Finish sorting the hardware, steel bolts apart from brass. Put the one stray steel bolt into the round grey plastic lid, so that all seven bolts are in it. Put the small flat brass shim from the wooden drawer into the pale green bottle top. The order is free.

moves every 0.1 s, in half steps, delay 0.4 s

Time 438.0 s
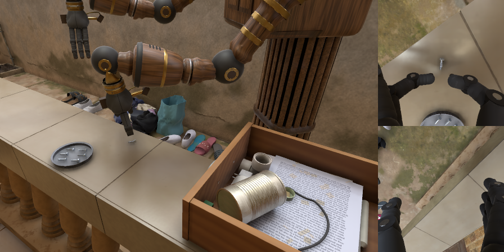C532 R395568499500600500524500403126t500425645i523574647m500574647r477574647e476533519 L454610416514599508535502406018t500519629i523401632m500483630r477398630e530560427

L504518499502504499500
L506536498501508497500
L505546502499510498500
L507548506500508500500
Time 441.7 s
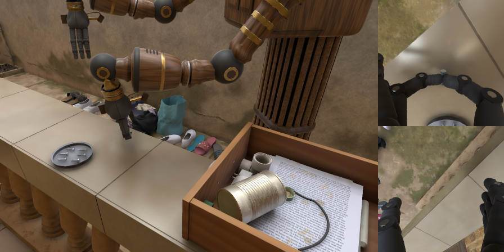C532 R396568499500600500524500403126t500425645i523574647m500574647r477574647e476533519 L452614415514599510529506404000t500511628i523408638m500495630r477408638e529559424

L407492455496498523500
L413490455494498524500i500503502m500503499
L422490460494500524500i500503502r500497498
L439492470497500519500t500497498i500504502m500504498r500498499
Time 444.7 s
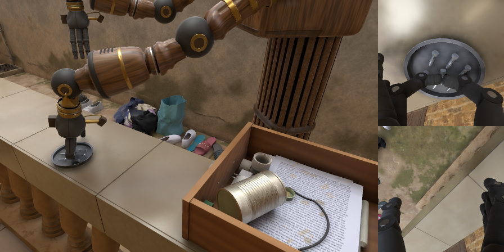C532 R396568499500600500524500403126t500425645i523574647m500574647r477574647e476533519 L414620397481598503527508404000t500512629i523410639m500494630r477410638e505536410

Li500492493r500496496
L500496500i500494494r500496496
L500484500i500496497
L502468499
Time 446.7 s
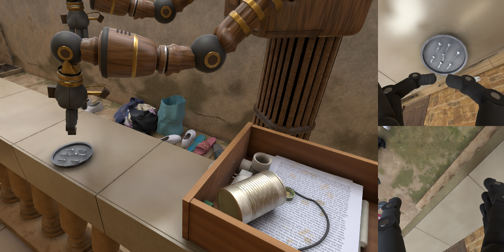C532 R396568499500600500524500403126t500425645i523574647m500574647r477574647e476533519 L419598398481598503527508404013t500516629i523398629m500486631r477398629e514547413

hold
hold
hold
hold
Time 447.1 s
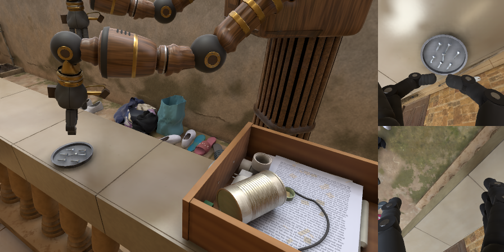C532 R396568499500600500524500403126t500425645i523574647m500574647r477574647e476533519 L419598398481598503527508404013t500516629i523398629m500486631r477397629e514547413

hold
hold
hold
hold
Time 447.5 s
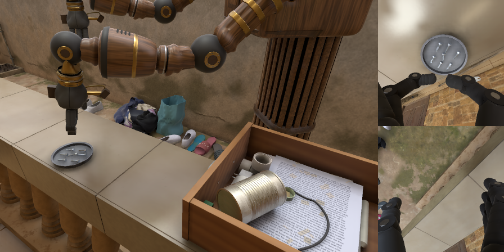C532 R396568499500600500524500403126t500425645i523574647m500574647r477574647e476533519 L419598398481598503527508404013t500516629i523398629m500486631r477397629e514547413

done
